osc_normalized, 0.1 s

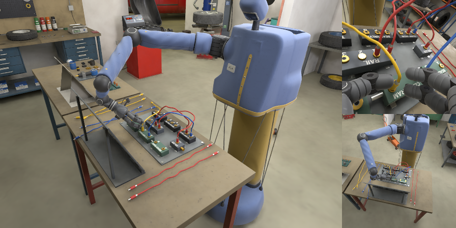R 700 -214 86, -58 60 -55, 52 79 32, 16, tips 0 -20 158, 15 19 160, -15 19 160. Base. Camera 1272 783 830, -53 -68 -51, -79 61 1

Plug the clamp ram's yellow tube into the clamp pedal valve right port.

[0.011, -0.023, 0.055, 0.000, 0.000, 0.000, 0.79, 0.000, 0.000, 0.000, 0.000, 0.000, 0.000, 0.000, 0.000, 0.000, 0.000, 0.000, 0.000]
